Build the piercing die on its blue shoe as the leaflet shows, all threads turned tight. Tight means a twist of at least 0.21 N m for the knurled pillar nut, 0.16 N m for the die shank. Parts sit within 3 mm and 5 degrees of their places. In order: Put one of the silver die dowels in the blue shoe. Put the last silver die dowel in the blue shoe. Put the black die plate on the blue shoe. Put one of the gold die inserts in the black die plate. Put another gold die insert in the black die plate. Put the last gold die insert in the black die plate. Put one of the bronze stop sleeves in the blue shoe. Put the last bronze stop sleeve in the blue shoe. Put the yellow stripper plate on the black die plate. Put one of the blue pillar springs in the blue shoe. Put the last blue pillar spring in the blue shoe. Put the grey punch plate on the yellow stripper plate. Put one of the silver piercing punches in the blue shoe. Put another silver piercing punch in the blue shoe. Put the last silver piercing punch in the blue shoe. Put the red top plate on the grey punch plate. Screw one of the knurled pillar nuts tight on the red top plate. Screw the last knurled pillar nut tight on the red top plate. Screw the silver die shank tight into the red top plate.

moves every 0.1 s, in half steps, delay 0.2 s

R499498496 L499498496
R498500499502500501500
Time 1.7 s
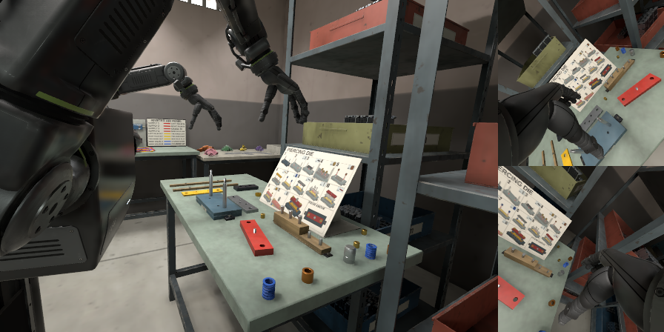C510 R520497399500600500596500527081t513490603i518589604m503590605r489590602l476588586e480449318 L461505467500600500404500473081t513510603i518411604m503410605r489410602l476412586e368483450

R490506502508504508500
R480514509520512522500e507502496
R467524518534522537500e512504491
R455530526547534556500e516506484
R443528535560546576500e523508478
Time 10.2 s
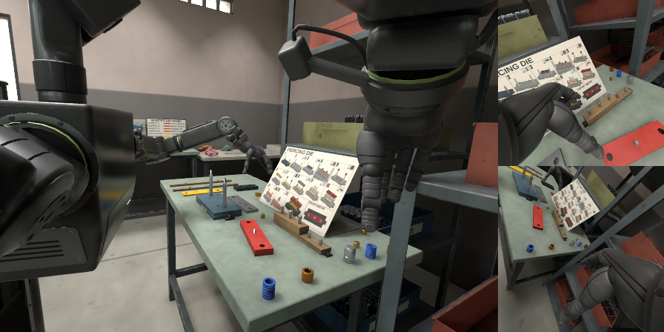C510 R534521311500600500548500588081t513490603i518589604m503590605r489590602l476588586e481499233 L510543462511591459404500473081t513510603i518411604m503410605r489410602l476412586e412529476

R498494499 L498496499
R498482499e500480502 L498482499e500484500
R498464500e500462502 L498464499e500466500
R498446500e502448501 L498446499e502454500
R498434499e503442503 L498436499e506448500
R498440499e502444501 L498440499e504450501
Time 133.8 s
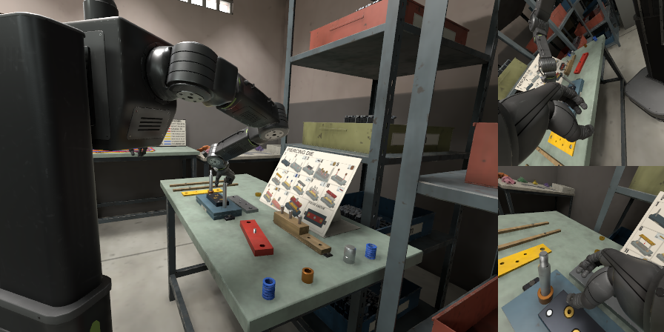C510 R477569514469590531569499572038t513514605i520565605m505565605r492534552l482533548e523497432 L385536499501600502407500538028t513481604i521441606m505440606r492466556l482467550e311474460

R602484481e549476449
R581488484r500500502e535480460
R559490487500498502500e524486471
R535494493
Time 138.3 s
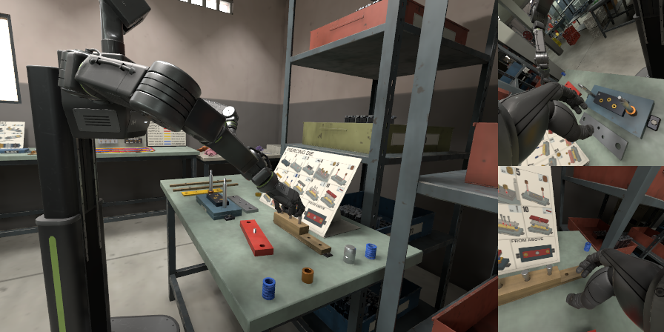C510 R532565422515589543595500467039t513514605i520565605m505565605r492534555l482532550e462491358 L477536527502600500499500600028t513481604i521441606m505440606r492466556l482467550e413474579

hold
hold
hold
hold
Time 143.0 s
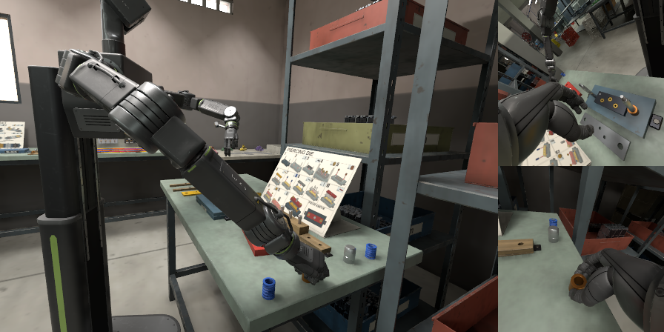C510 R539587381512588546597500475022t513522604i520556605m505557605r492534552l483533547e456499354 L478536527502600500500500600028t513481604i521441606m505440606r492466556l482467550e414474580

R458440562500490500500
R447448583500486500500r500500498l500501498
R440456597500484500500e487482481
R437460602500484500500e493484487
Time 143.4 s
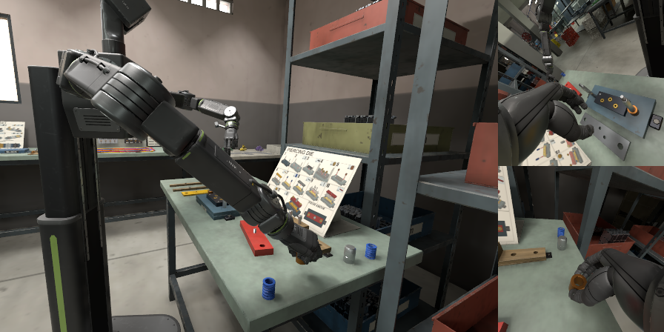C510 R534577390510588546598500480022t513522604i520556605m505557605r492534550l482534545e453493348 L477536527502600500500500600028t513481604i521441606m505440606r492466556l482467550e414474580

R435460605500484500500t501511497r500501498l500501498
R435460605502484501500
R435460605502484501500
R435460603502482500500
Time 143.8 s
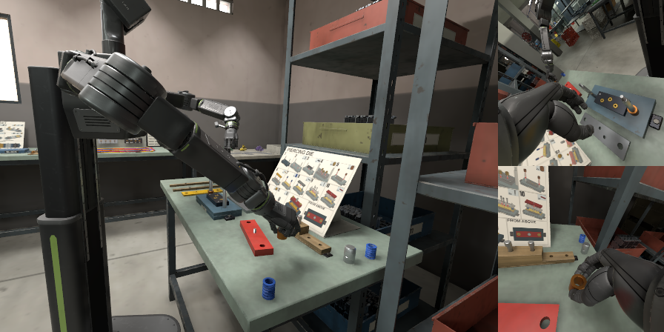C510 R523570408506588546599499488022t513522604i520556605m505557605r492535548l482535543e452491346 L478536527502600500500500600028t513481604i521441606m505440606r492466556l482467550e414474580

R435462603500482500500r499501499
R435462603500484500500e522496521
R435462603500484500500e528494528
R435460603500484500500e531496533
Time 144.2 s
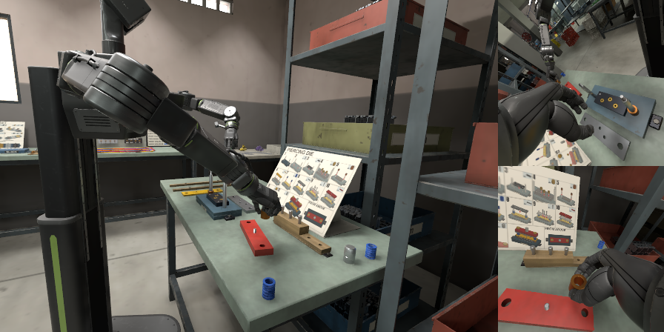C510 R512564426501588547600499498022t513522604i520556605m505557605r491535547l482535543e453491348 L478536527502600500500500600028t513481604i521441606m505440606r492466556l482467550e414474580

R437460602502484500500e535498541
R437460602502484501500
R437460602500484502500
R434460601500484500500
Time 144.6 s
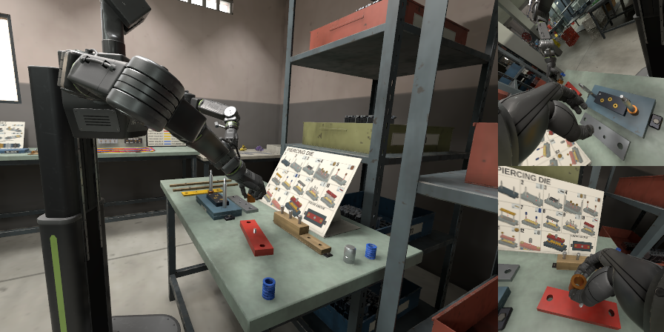C510 R502557444497588547600499507022t513522604i520556605m505557605r491536547l482535543e459491354 L478536527502600500500500600028t513481604i521441606m505440606r492466556l482467550e414474580

R434460601500484500500e541500566
R434462601502484500500e541500572
R437460602500484500500e543494580
R438462600500484500500e539494583
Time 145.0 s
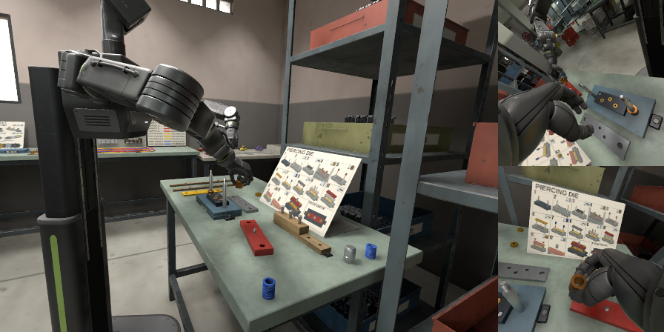C510 R491551462493588546599500516022t513522604i520556605m505557605r491536547l482535543e466491365 L478536527502600500500500600028t513481604i521441606m505440606r492466556l482467550e414474580

R442466591500484500500e532494581
R449474577502486500500e524498570
R464494552
R479512530
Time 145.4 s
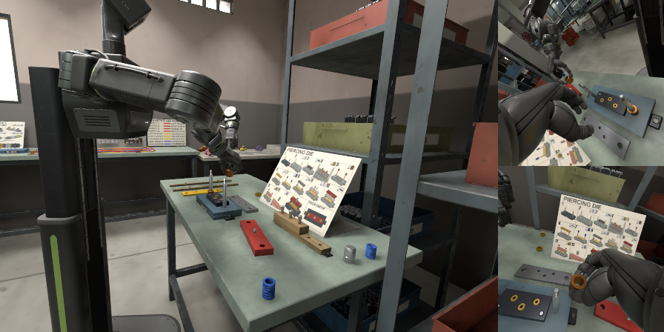C510 R481545478489589545597500525022t513522604i520556605m505557605r491536547l482535543e472490379 L478536527502600500500500600028t513481604i521441606m505440606r492466556l482467550e414474580

R488516511500498500500
R495510503
hold
hold
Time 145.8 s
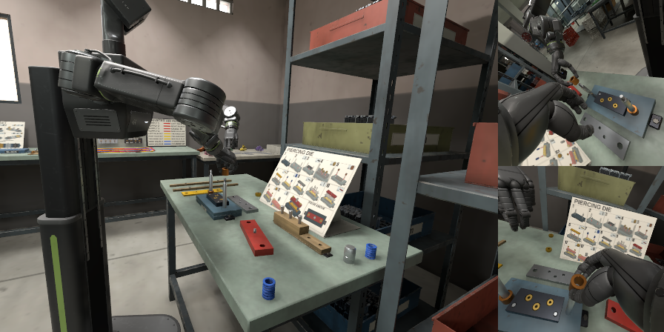C510 R479547482488588545596499527022t513522604i520556605m505557605r491536547l482535543e473493383 L478536527502600500500500600028t513481604i521441606m505440606r492466556l482467550e414474580

hold
R497504497497500503500
R495512497491500504500
R495518497t500511498m501495498r500501500
R497522497
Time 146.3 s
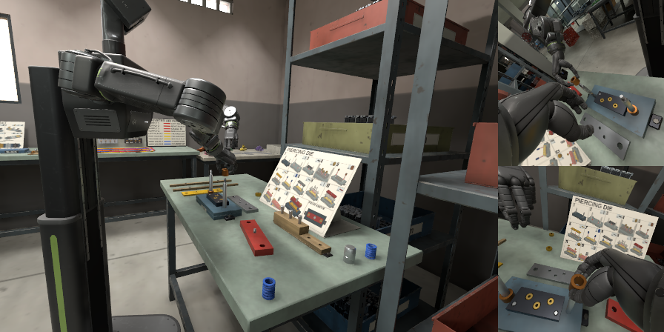C510 R479548482487589543596501527022t513522604i520556605m505557605r491536547l482535543e473493384 L478536527502600500500500600028t513481604i521441606m505440606r492466556l482467550e414474580

R498526499498500500500
R497526497
R497526497
R499526496e497512505
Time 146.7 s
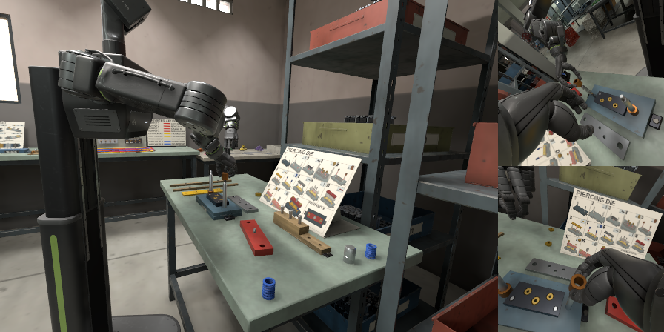C510 R478553482486590541596503527022t512522605i520556605m506557605r491536547l482535543e473495385 L478536527502600500500500600028t513481604i521441606m505440606r492466556l482467550e414474580

R500524498
R498526499
R498530499
R497534497
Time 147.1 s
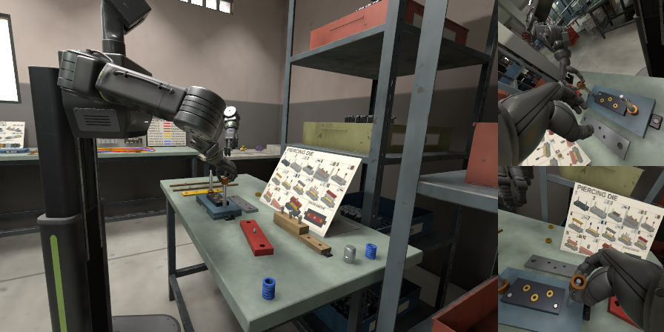C510 R478557482486590541596503527022t512522605i520556605m506557605r491536547l482535543e472497385 L478536527502600500500500600028t513481604i521441606m505440606r492466556l482467550e414474580

R497542497
R497548497t502511497i499495499m499494498e491530506
R498552499e492530508
R498554499e490532509
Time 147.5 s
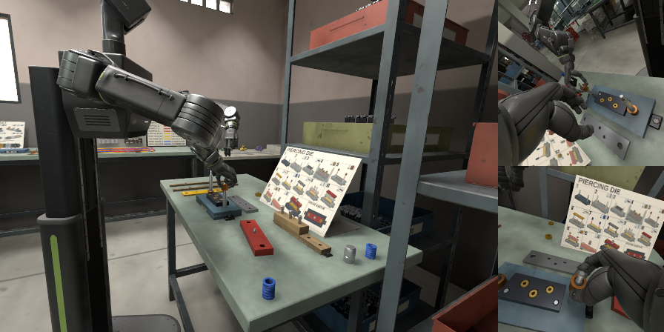C510 R478565482486590541596503527022t512522605i520556605m506557605r491536547l482535543e471502386 L478536527502600500500500600028t513481604i521441606m505440606r492466556l482467550e414474580

R497554497e489530507
R497554497
R497548497
R498540499
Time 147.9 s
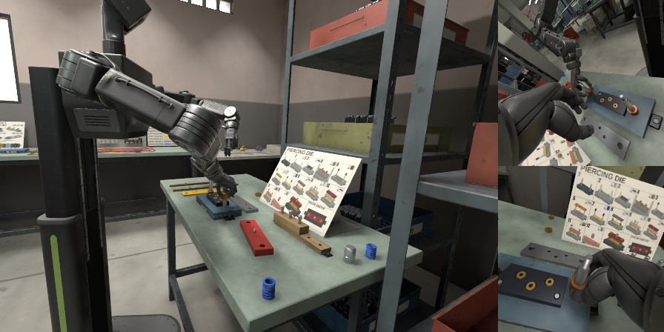C510 R478574482486590541596503527022t512522604i520556605m505557605r491536547l482535543e469507387 L478536527502600500500500600028t513481604i521441606m505440606r492466556l482467550e414474580

R498530499
R497522497
R497512497
hold
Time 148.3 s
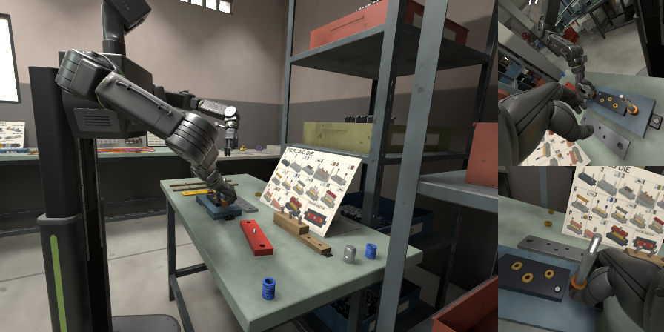C510 R478580482486590541596503527022t512522604i520556605m505557605r491536547l482535543e467511388 L478536527502600500500500600028t513481604i521441606m505440606r492466556l482467550e414474580

hold
hold
hold
hold
Rt501505499i500497499m500497499 L487512505500496500500t500505500i499494499m500495499
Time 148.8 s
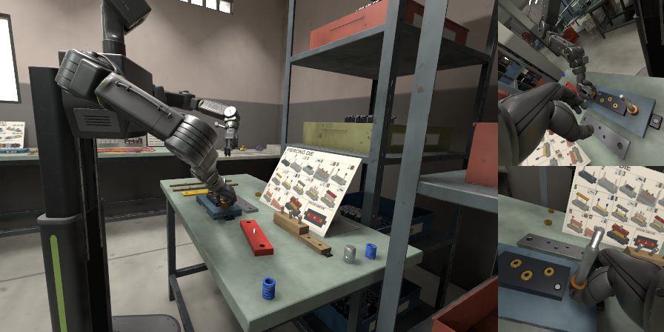C510 R478581482486590541596503527022t512522604i520556605m505557605r491536547l482535543e467512388 L478536527502600500500500600028t513481604i521441606m505440606r492466556l482467550e414474580

Rt499500500i500499500m500499500 L473528517500492500500t500511500i499489499m500489499
Rt500499500i500501500m500501500 L458550531500484500500t500516501i500484500m500484500
Rt500499500i500502500m500502500 L446564540500480500500t500515500i500486500m500486500
Rt500498500i500503500m500502500 L438574548500476500500m500491500
R499498496t500497500i500503500m500503500 L434578549499476502500
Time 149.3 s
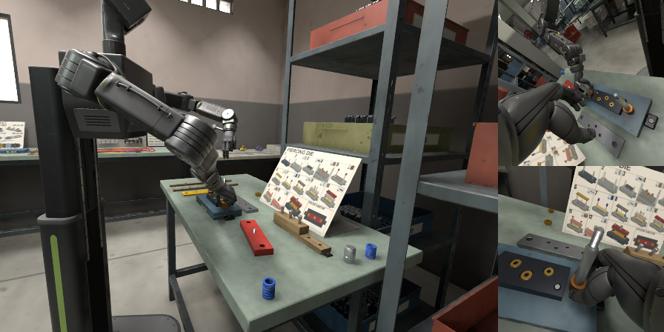C510 R478581482486590541596503527025t512521605i520557605m505558605r491536547l482535543e467512388 L473542531502600500494500600052t513493605i520428605m505428605r492466556l482467550e406477582

R505492478t500493500i500506500m500507500r500498502l500499503 L433580552499476502500
R514482455m500505500r500499503e503476462 L433582552500476502500
R518470425i500504500r500498506l500498505e502460434 L435582551500476500500
R518462401r500500504l500499503e494450411 L432582550500474500500
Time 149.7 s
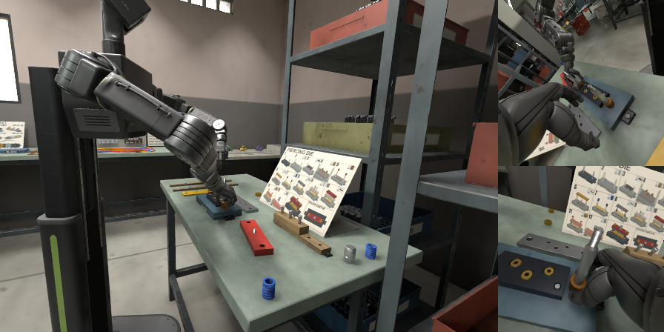C510 R479580480486590541596503527034t512517605i520562605m505563605r491535548l482535544e467510385 L463555540501600499480501598065t513500604i520422605m505422605r492466556l482467550e395480583

R514456383r500500502l500500503e484444393 L433580552500474500500
R510454376r500500502l501500501e469444386 L435578551500476502500
R505454373l501500501e459440385 L440574548500478502500
R505454371l501500501e447438387 L450566539500482502500
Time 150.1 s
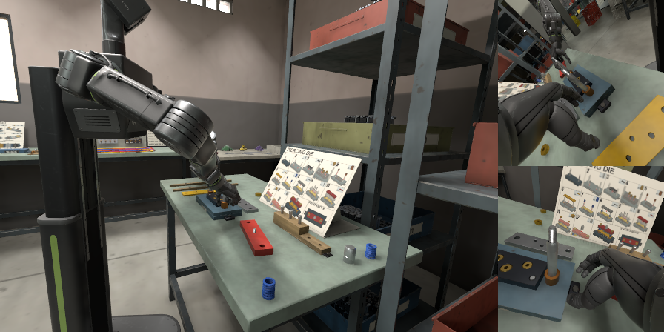C510 R482574464486590541596502527039t512514605i520565605m505565605r491535552l481533548e465502368 L451570549501600498465502594065t513500604i520422605m505422605r492466556l482467550e387481583

R505452371r500500502l500500501e438434392 L466556527502488500500
R505452371500500500500l500500501e429432398 L481544513502492500500
R505452371e420430404 L491528504
R505454371501500498500 L496512501
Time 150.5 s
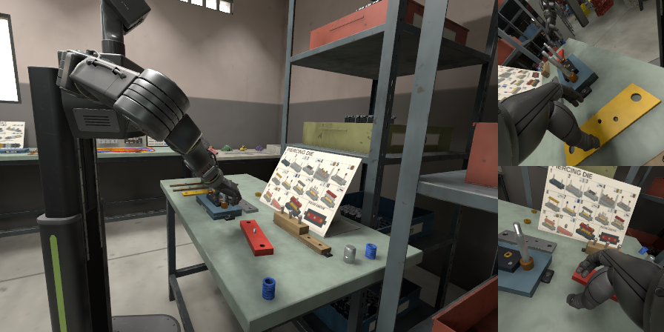C510 R483566442486590541596502527039t512514605i520565605m505565605r492534554l482533549e454491349 L444581555501600498456502590065t513500604i520422605m505422605r492466556l482467550e388482583

R505454371r500499500e397446417
R502454370e389456427
R503454371500500500500e381472437
R505454373e377486446
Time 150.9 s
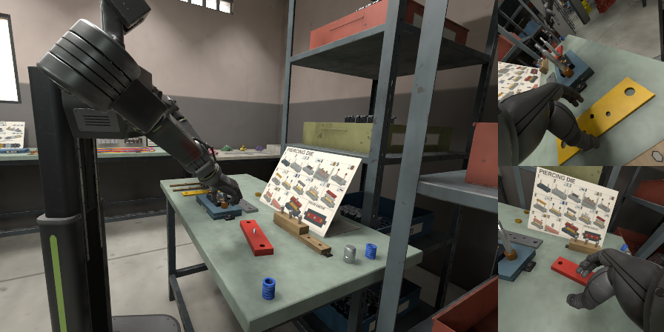C510 R484558420487590541596501527039t512514605i520565605m505565605r492534555l482533550e437481334 L443584556501600499455501589065t513500604i520422605m505422605r492466556l482467550e389482583

R505454373e378498458
R506452375
R502456386
R500462401501498498500
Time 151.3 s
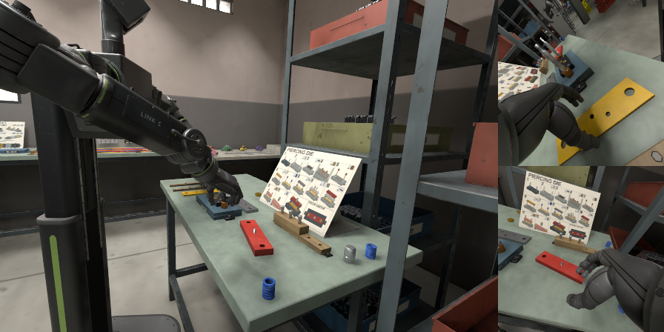C510 R485551398487590541596501527039t512514605i520565605m505565605r492533555l482533550e416480326 L443584556501600499455501589065t513500604i520422605m505422605r492466556l482467550e389482583

R501470423
R500478442
R500486467
R498494484
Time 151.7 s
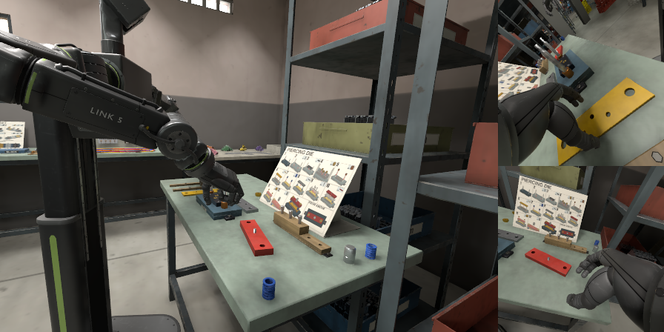C510 R485544382488590542596500527039t512514605i520565605m505565605r492533555l482533550e405480325 L443584556501600499455501589065t513500604i520422605m505422605r492466556l482467550e389482583

hold
hold
hold
L496510499
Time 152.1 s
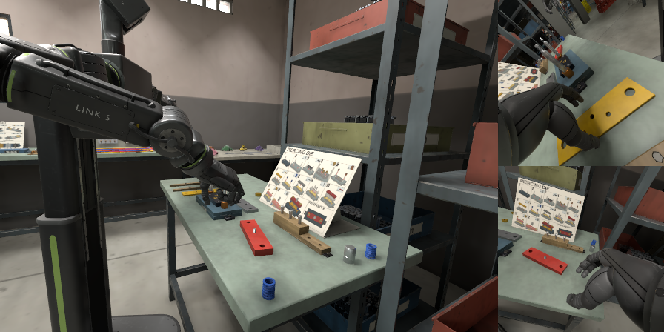C510 R485543379488590542596500527039t512514605i520565605m505565605r492533555l482533550e404480325 L443584556501600499455501589065t513500604i520422605m505422605r492466556l482467550e389482583

L495520497
L495528497498502500500
L496532499
L496528499
L498524499
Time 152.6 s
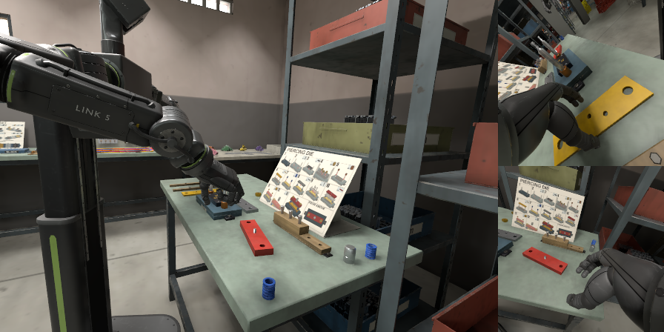C510 R485543379488590542596500527039t512514605i520565605m505565605r492533555l482533550e404480325 L443587555500600498455502590065t513500604i520422605m505422605r492466556l482467550e393484583

L498520499
L498520500e512514497
L496522501e510514498
L497528503e507520496
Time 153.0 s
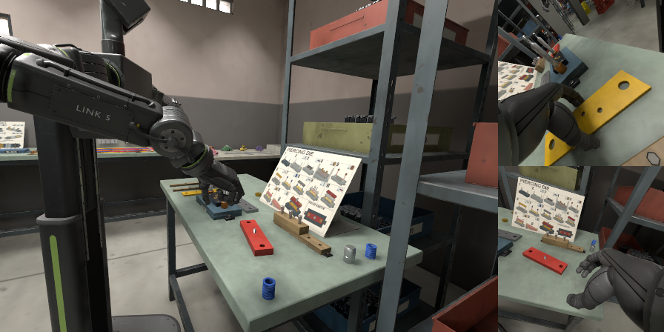C510 R485543379488590542596500527039t512514605i520565605m505565605r492533555l482533550e404480325 L443591555500600498456502590066t513501604i520422605m505422605r492466556l482467550e396485583

Lt500497501e512518497
hold
Lt501496501m501498502
Lm501497502
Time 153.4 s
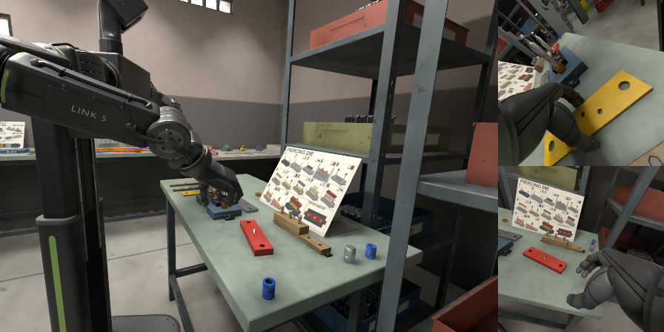C510 R485544378488590542596500527039t512514605i520565605m505565605r492533555l482533550e404480325 L443591555501600499455501590067t512502604i520423605m505423604r492466556l482467550e396486582

Lt501495501
Li500499500
Lt501492500i500506500m501505501
Lt500493500
Lm500506501
Li500507500
hold
Li500508500
Li500507501
Li500508501
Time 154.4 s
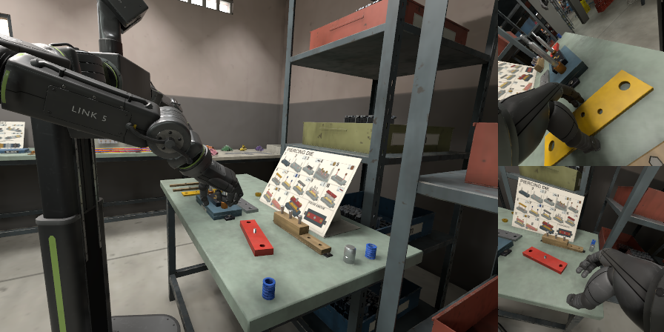C510 R485544378488590542596500527039t512514605i520565605m505565605r492533555l482533550e404480325 L443591555501600499456501590065t512502604i520425604m505424604r492466556l482467550e396486582

Lt500497501m500501501
Li500507501
hold
Lt500497500
Lt500498500
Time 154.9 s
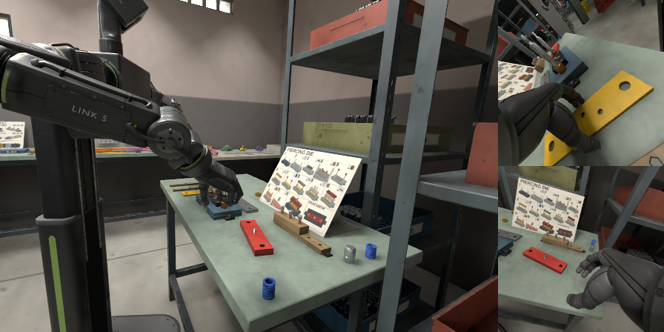C510 R485544378488590542596500527039t512514605i520565605m505565605r492533555l482533550e404480325 L443591554501600499455502590065t512503604i520426605m505424604r492466556l482467550e396486582

hold
Li500505500
hold
hold
Li500506500
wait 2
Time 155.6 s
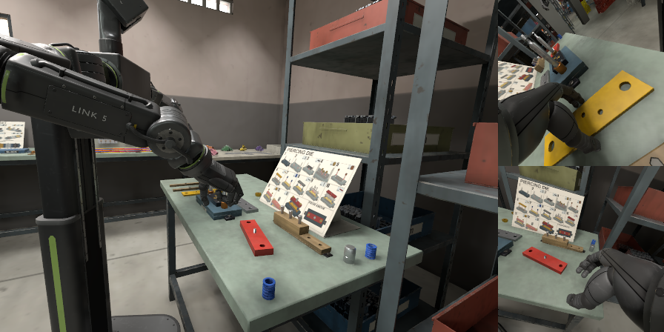C510 R485543378488590542596500527039t512514605i520565605m505565605r492533555l482533550e404480325 L443591554501600499455501590065t512503604i520426605m505424604r492466556l482467550e396486582

hold
Li500507501
hold
Lt501491501i499505500m500503501
Lt501476501i499512500m500510500r500500498l500500499
Lt502463496i498519498m500517498l501500498
L496524507t503458495i498521498m500519498r500500497
L497518505t503458494i498522498l501500498
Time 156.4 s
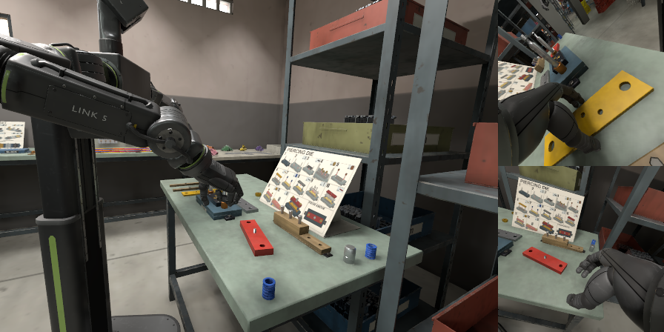C510 R485543378488590542596500527039t512514605i520565605m505565605r492533555l482533550e404480325 L443591555501600499455501590064t512502604i520426605m505426604r492466555l482467549e396486582

L499512504t504459491i499519497m500514497r500500498l500500498
L499504502t504460491i499520497r500500498l500500498
L499496502m500516496r500500498l500500498
L498488500
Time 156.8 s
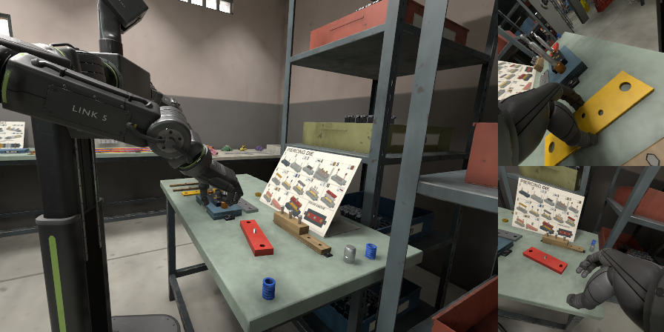C510 R485543378488590542596500527039t512514605i520565605m505565605r492533555l482533550e404480325 L443591555500600499456501590050t512495604i520432605m505432605r492466552l483467547e395486583

L497476503i498521496r500500498l500499498
L492462508
L482458525
L468464545r500499498l500499499
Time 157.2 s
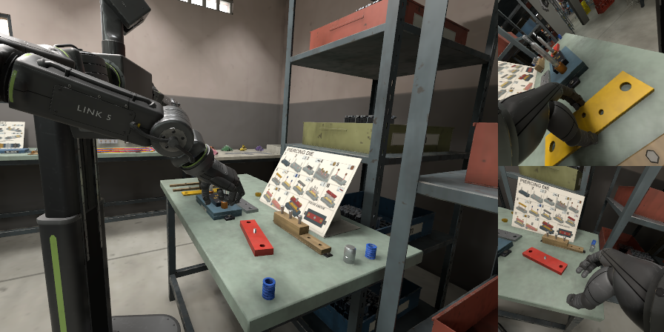C510 R486543379488590542596500527039t512514605i520565605m505565605r492533555l482533550e404481325 L443589556500600498456502590050t512495605i520432606m506432605r492467550l482467545e392484583

L460478562
L459490566
L464496561
L469498549r499499499l500499499
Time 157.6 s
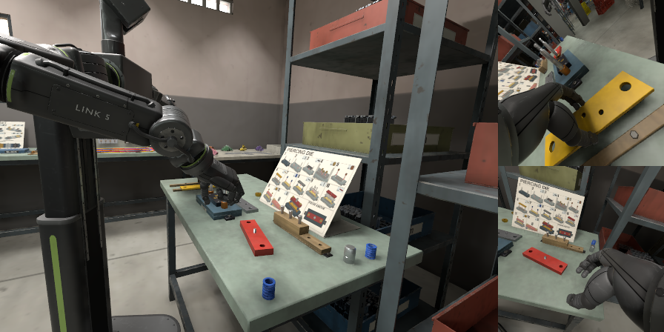C510 R485543379488590542596500527039t512514605i520565605m505565605r492533555l482533550e404480325 L438584564501600498456502590050t512495605i520432606m506432605r492466548l482466544e386481583

L476500535
L483506521
L490512509
L496514501
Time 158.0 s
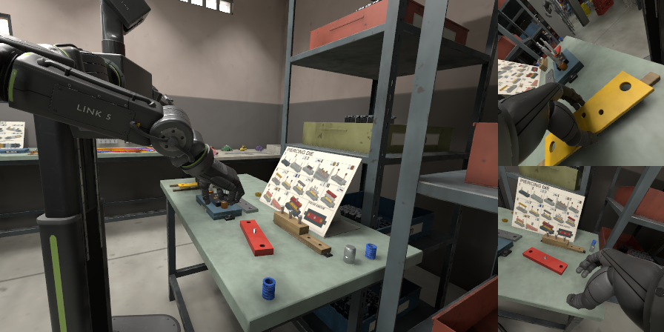C510 R485543379488590542596500527039t512514605i520565605m505565605r492533555l482533550e404480325 L433585572501600498456502590050t512495605i520432606m506432605r491465547l482465543e385481583

L498512500
L500510498
L498506499
L498502499502500500500
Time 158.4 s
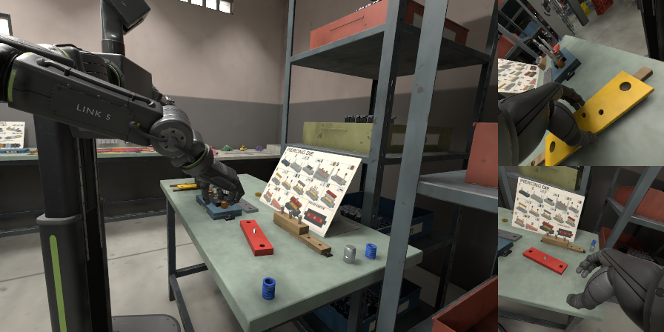C510 R485543379488590542596500527039t512514605i520565605m505565605r492533555l482533550e404480325 L432587573500600498456502590050t512495605i520432606m506432605r491465547l482465543e387482583

L498502499
hold
hold
Lt503464492i499519496m499515496r500499499
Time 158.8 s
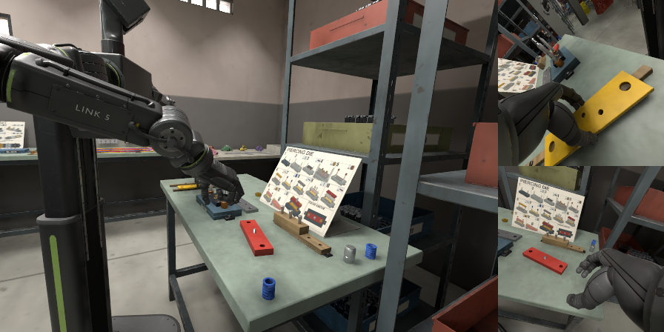C510 R485543379488590542596500527039t512514605i520565605m505565605r492533555l482533550e404480325 L432588573501600498456502590050t512495605i520432605m506432605r491465547l482465543e387482583

Lt502472496i499515498m499511498
L498504500t501478497i499512498m499509498
L498508500t501482499i499510499m500507499
L498510500t501484499i500509499m500505499
L498512500t501486499i500508499
Lt501487500i500507500m500504500
Lt501488500m500503500
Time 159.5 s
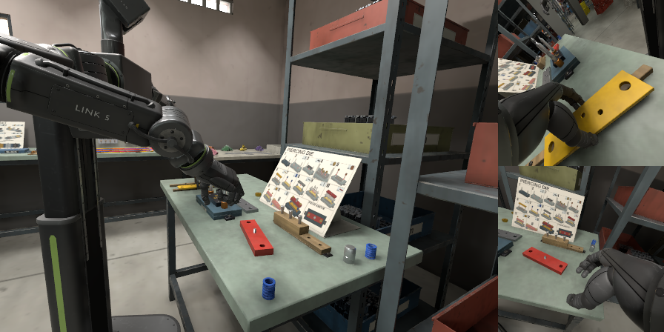C510 R485543379488590542596500527039t512514605i520565605m505565605r492533555l482533550e404480325 L432588573501600498456502590051t512496604i520432605m505432605r491464547l482465542e388483583

Lt501489500i499506500
Lr500500501l500501501
Lt501490500
hold
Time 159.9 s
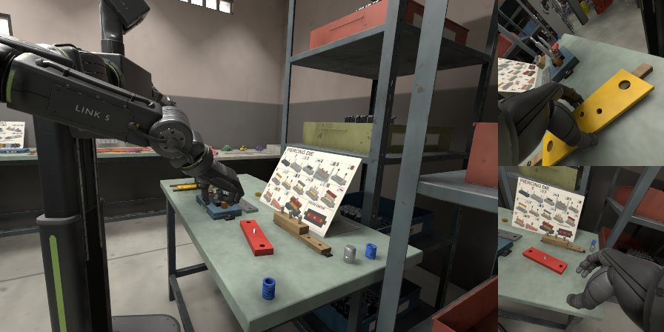C510 R485543379488590542596500527039t512514605i520565605m505565605r492533555l482533550e404480325 L432589573501600499456502590052t512496604i520432606m505431605r491464548l481465543e388483583

Lt501482499i499510499m500507499r500501502l501500501
Lt502469495i499517497m500513497l501500501
Lt503460491i498521495m499517495r500500501
Lm499517495r500499499
Lt504461491l500500499
Lr500499498
L498498500
L498490500
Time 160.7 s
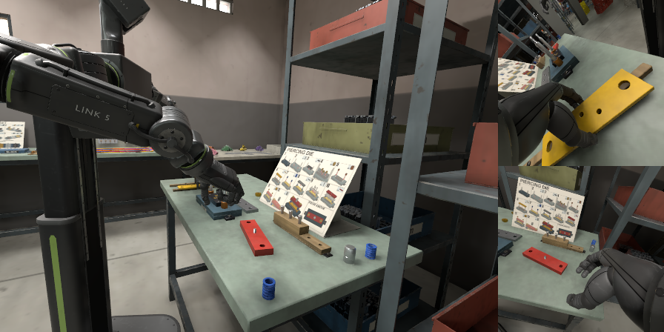C510 R485543379488590542596500527039t512514605i520565605m505565605r492533555l482533550e404480325 L432589573501600499456501590050t512495604i520433605m505432605r492464548l482465543e388483583

L498476500
L500456498
L501432489500504500500
L507412478500512500500
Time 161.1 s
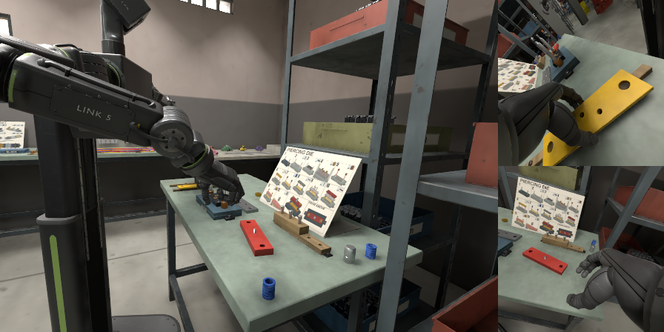C510 R486543379488590542596500527039t512514605i520565605m505565605r492533555l482533550e404480325 L432587573500600498456502590050t513495605i519433605m505432605r492464547l482465543e386481583

L516406465500522500500
L525406451500532500500
R500500498 L529418441500540500500
L532432436500542500500
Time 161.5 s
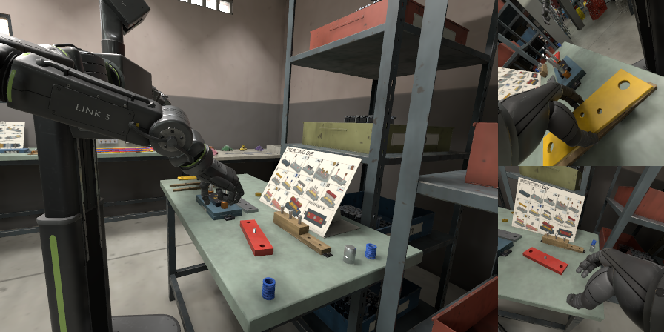C510 R485543379488590542596500527039t512514605i520565605m505565605r492533555l482533550e404480325 L435572568500600499466501594050t513495605i519433605m505433605r492464547l482465543e378477582

L532444436500544500500
L533450434500544500500t502460491
L533452432500544500500
L533456432500544500500
